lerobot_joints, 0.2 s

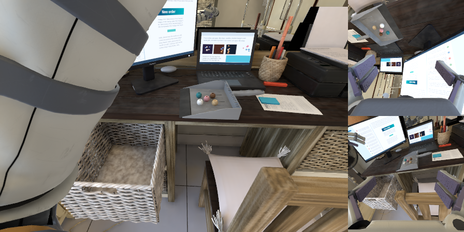R joints 144 64 93 139 83 31 54, 386 -29 242, 48 83 -29, 77 -56 -30, 120. L joints 168 -15 -101 107 -101 88 -70, 360 485 295, 65 22 -73, -42 90 -11, 120. Torso joints 328. Camera 145 65 335, 54 60 -59, 74 -67 0
{"right_j1.pos": 143.9, "right_j2.pos": 64.5, "right_j3.pos": 93.4, "right_j4.pos": 139.3, "right_j5.pos": 82.9, "right_j6.pos": 30.8, "right_j7.pos": 54.2, "right_grip.pos": 100, "left_j1.pos": 168.4, "left_j2.pos": -15.3, "left_j3.pos": -101.2, "left_j4.pos": 106.8, "left_j5.pos": -101.1, "left_j6.pos": 87.9, "left_j7.pos": -70.4, "left_grip.pos": 100, "t1.pos": 328.2}

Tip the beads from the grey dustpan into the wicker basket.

{"right_j1.pos": 143.9, "right_j2.pos": 64.4, "right_j3.pos": 93.4, "right_j4.pos": 139.3, "right_j5.pos": 82.9, "right_j6.pos": 30.7, "right_j7.pos": 54.1, "right_grip.pos": 100, "left_j1.pos": 167.4, "left_j2.pos": -15.4, "left_j3.pos": -89.3, "left_j4.pos": 105.4, "left_j5.pos": -90.6, "left_j6.pos": 74.5, "left_j7.pos": -69.5, "left_grip.pos": 100, "t1.pos": 328.6}
